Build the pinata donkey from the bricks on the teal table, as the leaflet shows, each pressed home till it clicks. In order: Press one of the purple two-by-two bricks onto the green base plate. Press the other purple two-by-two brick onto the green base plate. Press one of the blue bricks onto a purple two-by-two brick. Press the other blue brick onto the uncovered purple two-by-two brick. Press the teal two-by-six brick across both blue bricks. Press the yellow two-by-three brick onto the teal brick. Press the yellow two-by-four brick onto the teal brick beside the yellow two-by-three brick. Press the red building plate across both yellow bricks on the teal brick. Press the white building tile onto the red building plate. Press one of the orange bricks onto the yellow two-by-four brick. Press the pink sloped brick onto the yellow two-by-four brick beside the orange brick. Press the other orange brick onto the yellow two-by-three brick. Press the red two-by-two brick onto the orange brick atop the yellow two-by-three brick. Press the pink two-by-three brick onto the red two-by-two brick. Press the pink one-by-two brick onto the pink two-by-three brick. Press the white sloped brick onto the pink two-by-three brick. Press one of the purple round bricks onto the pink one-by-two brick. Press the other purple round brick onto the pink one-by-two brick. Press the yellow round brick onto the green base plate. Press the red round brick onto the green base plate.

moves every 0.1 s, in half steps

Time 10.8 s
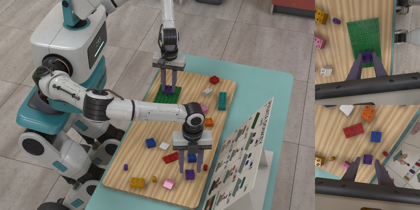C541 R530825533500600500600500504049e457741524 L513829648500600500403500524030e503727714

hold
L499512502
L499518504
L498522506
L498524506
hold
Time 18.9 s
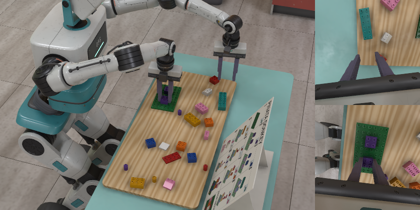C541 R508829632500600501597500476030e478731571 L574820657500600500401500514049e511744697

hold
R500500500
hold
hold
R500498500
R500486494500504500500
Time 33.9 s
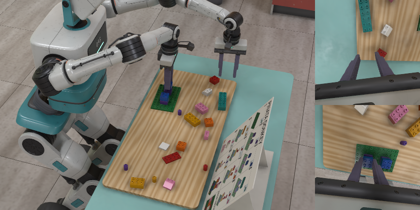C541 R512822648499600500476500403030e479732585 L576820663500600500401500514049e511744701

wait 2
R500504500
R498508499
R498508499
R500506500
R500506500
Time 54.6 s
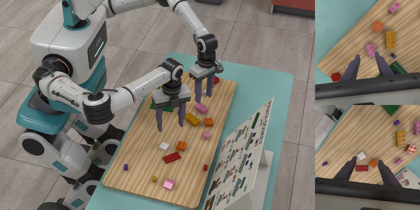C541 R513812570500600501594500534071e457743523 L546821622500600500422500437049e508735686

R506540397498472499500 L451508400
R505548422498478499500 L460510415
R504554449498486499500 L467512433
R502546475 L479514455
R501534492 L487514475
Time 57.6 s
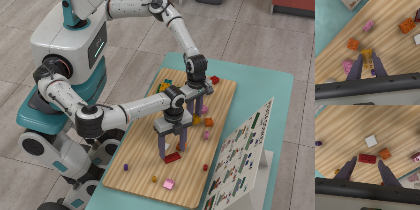C541 R514826554500600500588500547071e450750516 L537826603500600500422500438030e504740668

L478418541500524500500
L463422568500538500500
L450438589501552503500
L444454600501560503500
L441464603501562503500
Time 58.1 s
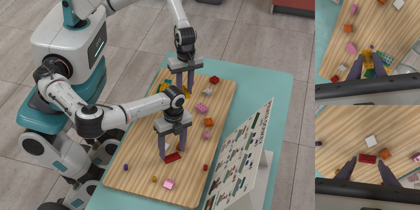C541 R514826554500600500588500547071e450750516 L526808622501600499404501472030e504724692

L440476605503560503500e485476609
L444488602504558501500e482488601
L454508584502550501500e487504586
L465524562501538503500e493514561
L480532536503522503500
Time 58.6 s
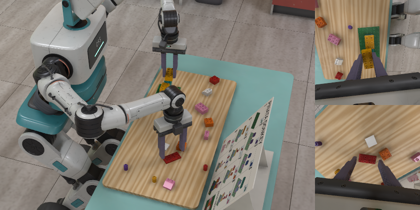C541 R514826555500600500588500547071e450750516 L512807645501600499402501520030e499722717

L491532514
R500500500 L499524504
L500514500500500500500
L500508500
hold
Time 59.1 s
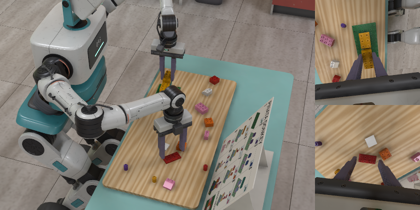C541 R514826554500600500588500547071e450750516 L511812647500600501403500524030e501724718

hold
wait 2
L499502496
L499504491500502500500
L498504493
L499504497
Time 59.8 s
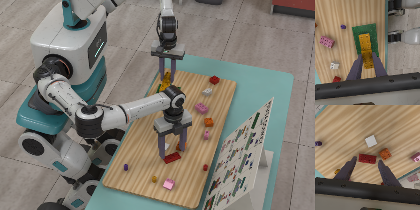C541 R514826554500600500588500547071e450750516 L511813646500600501403500525030e501724717

L500504500
L500506500
L500506500
L500506500
hold
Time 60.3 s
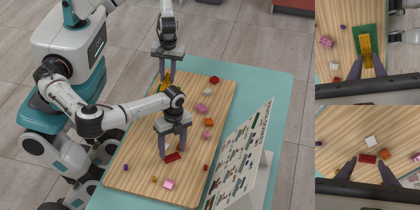C541 R514826555500600500588500547071e450750516 L511814646500600500403500525030e501725717

hold
L499512504
L498522506
L498528508
L497532510
hold
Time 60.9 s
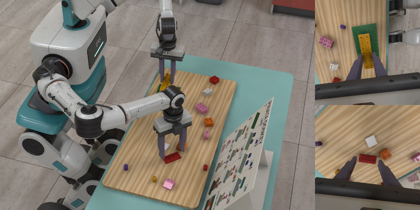C541 R514825554500600500588500547071e450750516 L511815646501600499403501525031e502725717

hold
R502516501 L498516506
R502530501 L499504502
R500532500 L500500500
R500524500
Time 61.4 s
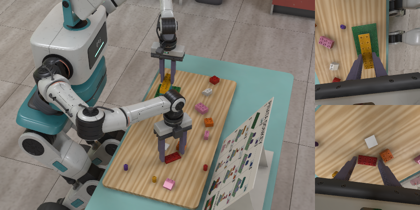C541 R514830555500600500588500547071e451753516 L511815646500600499403500525030e502726717

R500514500
hold
hold
R500500500500500500481 L497500501502500501510
hold
hold
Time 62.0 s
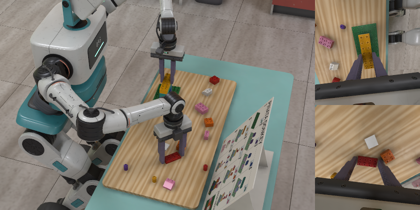C541 R514832555500600500588500547071e451753516 L511815646500600500403500524030e502725717

hold
hold
hold
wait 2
R500480500 L502482501
R500458506 L508462501498498499500e489482509
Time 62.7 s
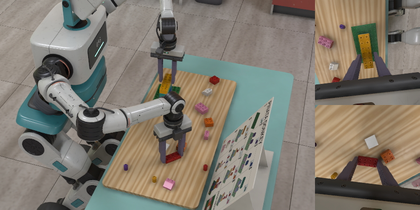C541 R514831554500600500588500547063e451753516 L511814646500600501403500525040e501725717

R499440535500508500500 L538452506496492501500e489486515
R497434566500516500500 L574454512496486501509
R497442594500522500500 L601472518493480502500
R495452612500528500500 L615492521491476501500
R496462621500530500500 L623506521491474501500
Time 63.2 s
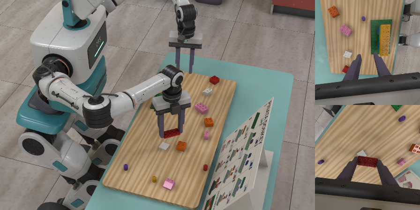C541 R513815574500600500595500532063e458745523 L531804649499600495401500510044e501726721

R496468623502530501500e554468566 L623514521492474499500e516528489
R496472623502530501500 L620524520492476498500e519530481
R495474625502532501500 L610534517492478498500e523540476
R495478625502532501500 L584546513492482498500e519538479
R495482625500530500500 L556554508495488496500
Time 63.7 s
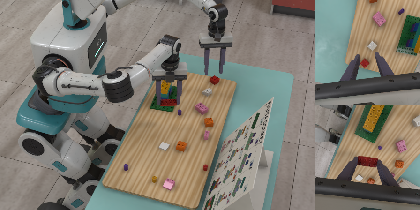C541 R511808604499600500600501506063e472737544 L559810655500599488401499490049e507736715

R496482623501530498500 L530546504
R495486618501530498500 L510536501501498498500
R494494601503526499500 L501518498
R497502581503520499500
R498512550503512499500
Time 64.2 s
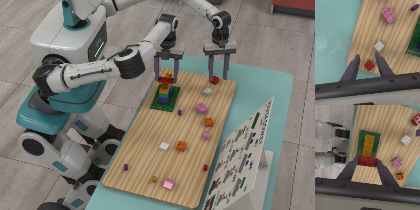C541 R510805637500600500598500478063e479734569 L565820656501599486401500486049e508740714

R500520525 L500500500
R501520509500502500500
R501512503
R500506500
hold
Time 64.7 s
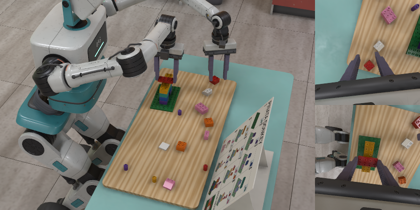C541 R509809640500600500597500475063e480736572 L565820656502599486401500486049e508740714

R501502498
hold
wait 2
R498504499
R498508499500498500500
R498508499
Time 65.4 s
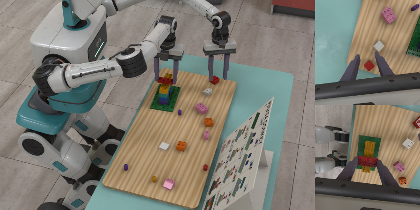C541 R509810640500600500597500476063e480736571 L565820656502599486401500486049e508740714

R500506500
R500506500
R500506500
hold
hold
R498512499
